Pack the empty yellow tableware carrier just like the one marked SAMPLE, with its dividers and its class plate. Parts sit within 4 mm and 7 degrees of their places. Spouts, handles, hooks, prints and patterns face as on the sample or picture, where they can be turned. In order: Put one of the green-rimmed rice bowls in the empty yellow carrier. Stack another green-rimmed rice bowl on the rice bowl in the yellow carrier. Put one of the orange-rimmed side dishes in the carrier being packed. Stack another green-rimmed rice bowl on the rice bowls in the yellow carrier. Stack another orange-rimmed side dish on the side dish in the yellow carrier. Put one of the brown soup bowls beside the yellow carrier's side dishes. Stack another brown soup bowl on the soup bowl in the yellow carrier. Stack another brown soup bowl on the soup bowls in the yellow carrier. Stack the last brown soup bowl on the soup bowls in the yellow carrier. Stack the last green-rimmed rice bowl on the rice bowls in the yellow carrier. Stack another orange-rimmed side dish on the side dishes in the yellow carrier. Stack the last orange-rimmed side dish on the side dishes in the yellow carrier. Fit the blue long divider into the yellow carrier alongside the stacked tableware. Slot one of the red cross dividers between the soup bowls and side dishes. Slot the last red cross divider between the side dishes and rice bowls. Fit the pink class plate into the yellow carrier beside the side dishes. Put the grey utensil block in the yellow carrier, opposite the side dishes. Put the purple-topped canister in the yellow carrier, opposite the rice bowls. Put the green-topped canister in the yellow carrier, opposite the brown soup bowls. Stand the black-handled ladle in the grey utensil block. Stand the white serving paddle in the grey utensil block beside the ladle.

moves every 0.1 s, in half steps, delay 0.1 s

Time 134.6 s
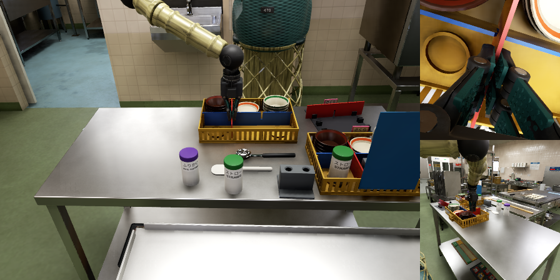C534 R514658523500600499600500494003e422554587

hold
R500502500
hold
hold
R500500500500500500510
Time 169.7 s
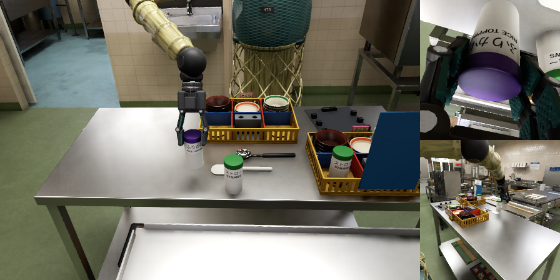C534 R482632454496589455600500491056e428551582

R573448556502510499500e501460502
R581468563502510499500e504472499
R586484566502512499500e510478493
R588494566502512499500e517484487
R589500567500512500500e517490487
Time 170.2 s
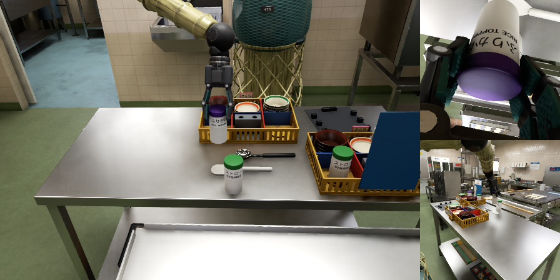C534 R502624469492590456598499482056e428543582

R589500567500512500500e525492480
R586498566502512499500e531490476
R586500566502512499500e531492476
R586500566500512500500e538494472
R588500566501512502500e543496469
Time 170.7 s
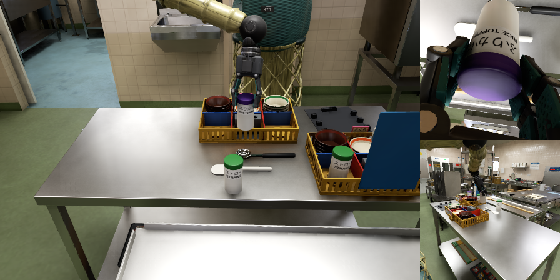C534 R525624488487590457596499470056e435541577

R586500566502512499500e547498467
R586506566502512499500e550500466
R586514566500512500500e554504465
R581524563500510500500e560514463
R568548553500508500500e555528467
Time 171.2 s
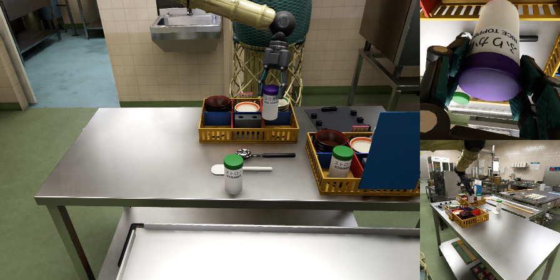C534 R549626506483590459591499460056e448541568

R553568538500506500500e548542471
R530572522500504500500e532548480
R511556507e514536490
R503532503e505518496
Re500506500
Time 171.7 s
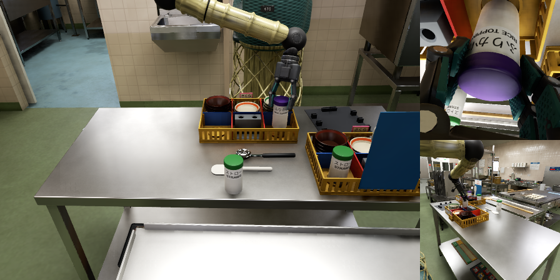C534 R559643513481589460590499456056e459551561

R499500502
hold
hold
hold
R500512500
R498526501502500499500
